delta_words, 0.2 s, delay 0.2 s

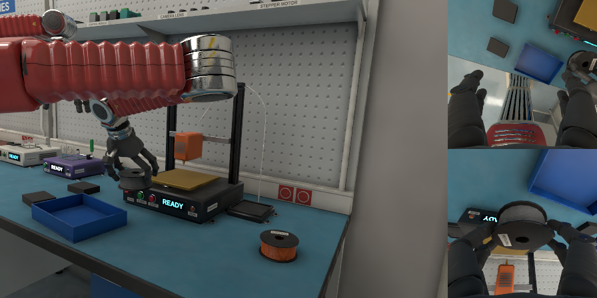R -248 224 843, 11 86 49, -98 0 22, 86, tips 19 -52 147, 18 50 146, -18 51 147, -18 -53 146. L -488 42 902, 0 100 0, 98 0 -21, 126, tips 18 74 147, 18 -74 147, -18 -74 147, -18 74 147. Camera 1226, 1 15 99, 100 -6 0

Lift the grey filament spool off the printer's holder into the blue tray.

R left 63 down 13 near 4 ccw 3 close 14t500530497i500456491m500456492r500546492 L right 0
